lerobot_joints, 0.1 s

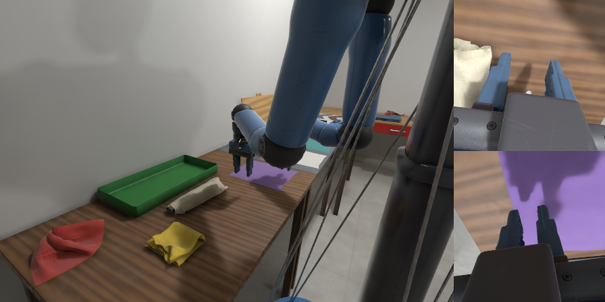R joints 34 -13 107 -2 -97 -124, 300 -371 54, -4 -1 -100, 100 0 -4, 20. L joints -45 13 86 6 -93 -44, 388 -122 95, 0 -14 -99, -100 0 0, 42. Torso joints 765. Base. Camera -2 626 456, 50 -80 -32, -84 -54 4
{"right_j1.pos": 33.7, "right_j2.pos": -12.6, "right_j3.pos": 107.4, "right_j4.pos": -1.8, "right_j5.pos": -96.7, "right_j6.pos": -124.2, "right_grip.pos": 21, "left_j1.pos": -44.8, "left_j2.pos": 12.7, "left_j3.pos": 86.3, "left_j4.pos": 5.9, "left_j5.pos": -93.4, "left_j6.pos": -44.4, "left_grip.pos": 45, "t1.pos": 765.0, "forward.pos": 0.0, "left.pos": 0.0, "turn_left.pos": 0.0}

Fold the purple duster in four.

{"right_j1.pos": 34.6, "right_j2.pos": -9.8, "right_j3.pos": 107.5, "right_j4.pos": -1.7, "right_j5.pos": -99.3, "right_j6.pos": -125.1, "right_grip.pos": 26, "left_j1.pos": -47.4, "left_j2.pos": 16.4, "left_j3.pos": 80.9, "left_j4.pos": 6.0, "left_j5.pos": -91.0, "left_j6.pos": -42.1, "left_grip.pos": 45, "t1.pos": 765.0, "forward.pos": 0.1, "left.pos": 0.0, "turn_left.pos": 0.0}
